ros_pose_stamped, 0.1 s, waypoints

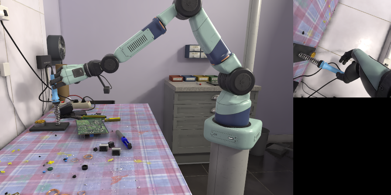R 514 -571 207, 8 -93 -36, 99 10 -3, 34, tips 15 22 124, 24 71 125, 6 71 125, -10 40 66, -21 39 59. Camera 967 258 347, -76 -61 -22, -62 78 1
pose: {position: {x: 0.5143, y: -0.5714, z: 0.2067}, orientation: {x: 0.549, y: 0.616, z: -0.387, w: 0.411}}
gripper: {position: 0.0340}
thumb: {thumb_x: 0.0153, thumb_y: 0.0223, thumb_z: 0.1241}
index: {index_x: 0.0237, index_y: 0.0712, index_z: 0.1254}
middle: {middle_x: 0.0064, middle_y: 0.0714, middle_z: 0.1251}
ring: {ring_x: -0.0098, ring_y: 0.0402, ring_z: 0.0662}
little: {little_x: -0.0215, little_y: 0.0392, little_z: 0.0595}

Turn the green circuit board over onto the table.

pose: {position: {x: 0.5092, y: -0.5330, z: 0.2070}, orientation: {x: 0.624, y: 0.634, z: -0.309, w: 0.335}}
gripper: {position: 0.0349}
thumb: {thumb_x: 0.0153, thumb_y: 0.0214, thumb_z: 0.1243}
index: {index_x: 0.0237, index_y: 0.0714, index_z: 0.1252}
ring: {ring_x: -0.0099, ring_y: 0.0401, ring_z: 0.0654}
little: {little_x: -0.0210, little_y: 0.0394, little_z: 0.0583}
